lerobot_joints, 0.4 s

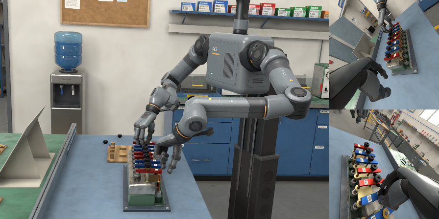R joints 15 48 -58 123 9 -62 51, 448 -79 178, -1 0 -100, 92 40 -1, 17, tips 17 30 123, 25 64 125, 6 63 124, -13 41 59. L joints 15 64 -24 103 90 -58 -60, 538 299 217, 17 4 -98, -25 97 0, 13, tips 16 -26 123, 25 -67 125, 6 -43 74, -13 -40 67. Torso joints 892. Base. Camera 1128 1417 719, -44 -87 -23, -89 45 5
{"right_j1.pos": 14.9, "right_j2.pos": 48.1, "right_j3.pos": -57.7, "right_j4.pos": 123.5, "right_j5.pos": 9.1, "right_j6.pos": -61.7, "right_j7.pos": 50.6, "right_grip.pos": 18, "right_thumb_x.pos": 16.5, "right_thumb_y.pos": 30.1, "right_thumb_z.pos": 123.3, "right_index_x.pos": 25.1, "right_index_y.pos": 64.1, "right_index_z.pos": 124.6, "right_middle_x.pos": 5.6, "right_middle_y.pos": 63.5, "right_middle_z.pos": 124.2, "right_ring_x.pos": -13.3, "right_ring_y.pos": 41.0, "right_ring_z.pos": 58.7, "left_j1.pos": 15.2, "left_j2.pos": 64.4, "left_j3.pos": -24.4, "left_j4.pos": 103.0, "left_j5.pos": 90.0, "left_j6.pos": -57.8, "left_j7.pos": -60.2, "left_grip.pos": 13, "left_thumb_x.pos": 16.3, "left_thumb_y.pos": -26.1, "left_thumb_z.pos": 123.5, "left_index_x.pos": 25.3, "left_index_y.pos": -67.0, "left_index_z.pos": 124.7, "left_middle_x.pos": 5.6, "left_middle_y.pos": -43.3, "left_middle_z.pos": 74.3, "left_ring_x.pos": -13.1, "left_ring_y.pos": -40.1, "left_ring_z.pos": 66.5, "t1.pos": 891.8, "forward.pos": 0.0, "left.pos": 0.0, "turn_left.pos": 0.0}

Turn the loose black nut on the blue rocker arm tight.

{"right_j1.pos": 10.7, "right_j2.pos": 26.5, "right_j3.pos": -56.1, "right_j4.pos": 114.6, "right_j5.pos": -13.2, "right_j6.pos": -93.5, "right_j7.pos": 82.0, "right_grip.pos": 3, "right_thumb_x.pos": 17.9, "right_thumb_y.pos": 40.0, "right_thumb_z.pos": 120.4, "right_index_x.pos": 24.7, "right_index_y.pos": 59.0, "right_index_z.pos": 123.5, "right_middle_x.pos": 5.6, "right_middle_y.pos": 59.5, "right_middle_z.pos": 122.6, "right_ring_x.pos": -13.3, "right_ring_y.pos": 41.9, "right_ring_z.pos": 57.1, "left_j1.pos": 15.3, "left_j2.pos": 64.4, "left_j3.pos": -24.4, "left_j4.pos": 102.9, "left_j5.pos": 89.9, "left_j6.pos": -57.9, "left_j7.pos": -60.1, "left_grip.pos": 13, "left_thumb_x.pos": 16.4, "left_thumb_y.pos": -26.1, "left_thumb_z.pos": 123.5, "left_index_x.pos": 25.2, "left_index_y.pos": -66.6, "left_index_z.pos": 124.7, "left_middle_x.pos": 5.6, "left_middle_y.pos": -43.3, "left_middle_z.pos": 74.5, "left_ring_x.pos": -13.2, "left_ring_y.pos": -40.4, "left_ring_z.pos": 66.2, "t1.pos": 890.9, "forward.pos": -0.1, "left.pos": 0.0, "turn_left.pos": 0.0}
